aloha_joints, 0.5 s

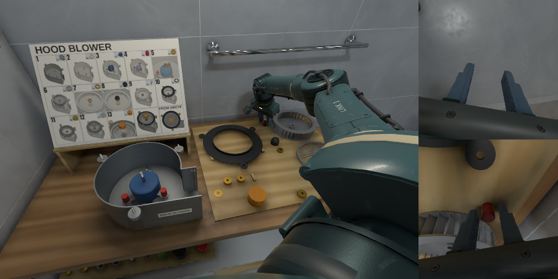R joints 86 59 -119 38 -84 61 72, 475 -692 831, 1 -33 -94, 100 2 1, 29. L joints -10 31 -91 31 -67 16 -148, -144 375 396, -42 -10 -90, -75 59 29, 41. Torso joints 373. Base. Head -40 40. Camera 95 -54 1311, 59 -49 -64, -64 -77 0
[-0.183, 0.546, -1.580, 0.539, -1.173, 0.272, -2.590, 0.37, 1.499, 1.027, -2.078, 0.659, -1.471, 1.067, 1.255, 0.27, 0.373, 0.000, 0.000, 0.000, -0.690, 0.697]

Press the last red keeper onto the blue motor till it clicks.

[-0.183, 0.546, -1.580, 0.539, -1.173, 0.272, -2.591, 0.37, 1.498, 1.024, -2.078, 0.654, -1.470, 1.070, 1.262, 0.08, 0.373, 0.000, 0.000, 0.000, -0.689, 0.696]
